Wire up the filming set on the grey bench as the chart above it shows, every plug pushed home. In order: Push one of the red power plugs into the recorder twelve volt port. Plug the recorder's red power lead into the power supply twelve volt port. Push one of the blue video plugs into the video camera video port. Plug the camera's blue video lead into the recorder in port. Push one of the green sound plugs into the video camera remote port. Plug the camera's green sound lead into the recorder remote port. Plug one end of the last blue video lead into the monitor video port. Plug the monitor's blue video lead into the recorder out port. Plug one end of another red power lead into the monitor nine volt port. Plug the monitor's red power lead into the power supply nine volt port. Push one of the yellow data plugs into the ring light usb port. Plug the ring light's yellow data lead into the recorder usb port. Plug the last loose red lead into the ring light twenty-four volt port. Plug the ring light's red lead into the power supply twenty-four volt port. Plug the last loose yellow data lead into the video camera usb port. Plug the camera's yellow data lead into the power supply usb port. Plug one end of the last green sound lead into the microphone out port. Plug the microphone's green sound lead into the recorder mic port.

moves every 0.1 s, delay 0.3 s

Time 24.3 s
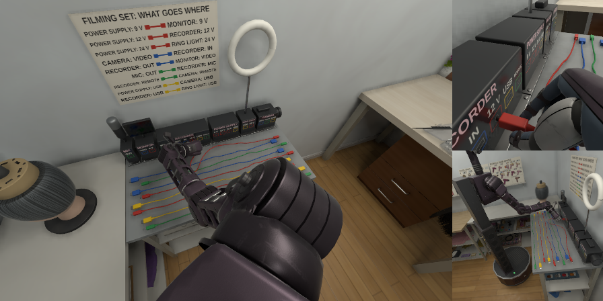C552 R468657385481577561594497533004t513527605i513552605m506536562r492534555l482533550e494614297 E441552

R500497502t501512496i501489496m500500497r500500497l501500498
Rt502512496i502489496
Rm500500497l501500498
Rm500500497r500500498l500500498
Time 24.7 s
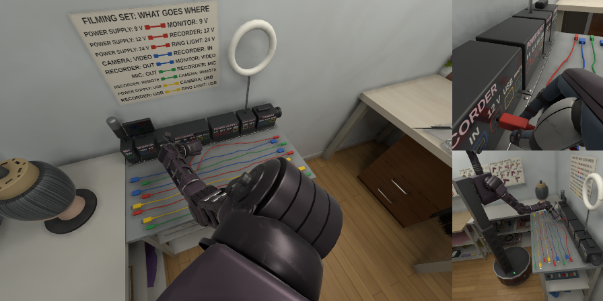C552 R468657385481577561594497533002t512529604i513551605m506536561r492534555l482533550e494614297 E441552

Rr500500498l500500498
Rm500500497r500500498l500500498
R500500501t503518493i503482493r500500498l500500498
R500502502t505527487i505474487m500500498r500500498
R499502503i504474486m500501498r500500498l500501498
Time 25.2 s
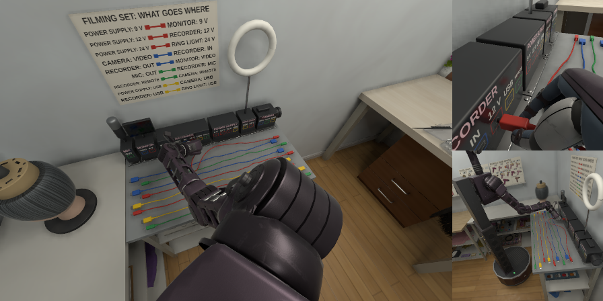C552 R468656385481577561594497533001t512530604i514550605m506537557r492534552l482533547e494614297 E441552

R497500504i503473486r500501498
R496499504t506526487
Rl500501499
hold
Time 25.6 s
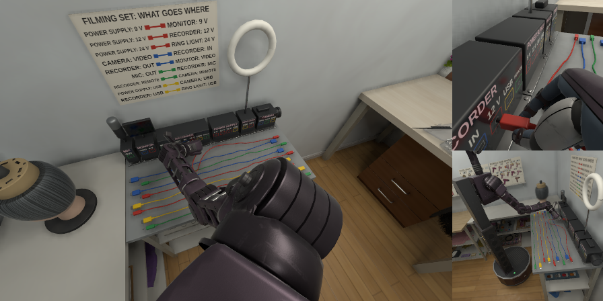C552 R468657386481577561595497532000t511531604i514550605m506537554r492534549l482533545e494614298 E441552

Rt507526487i505473486m500500499r499501499
hold
hold
R497499504
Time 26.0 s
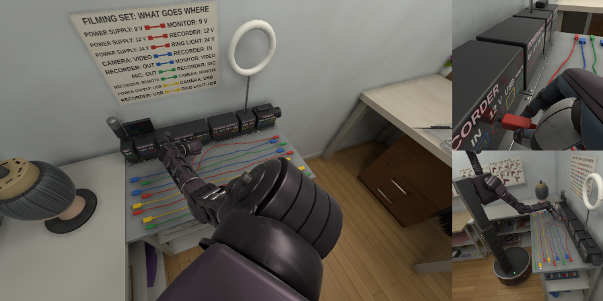C552 R467657386482577561595497532000t510531603i513550605m506538553r492535548l482535543e493614299 E441552

R496499505t508525487
R495499505
R495499506
R495499506
R495498507
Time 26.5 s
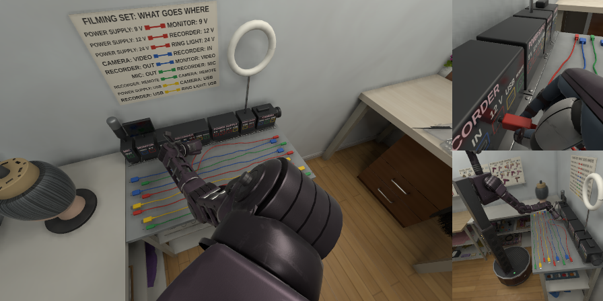C552 R467657387482577561595497532000t510532603i513550605m506538552r491536547l482535543e493613299 E441552

R495498507t510525488
R495498507
R496499505t504526487
R496498507
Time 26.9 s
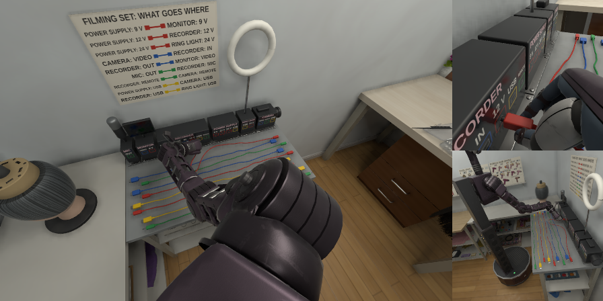C552 R467657387482577561595497532000t510532603i513551605m506538552r491536547l482535543e492613300 E441552

hold
hold
hold
hold
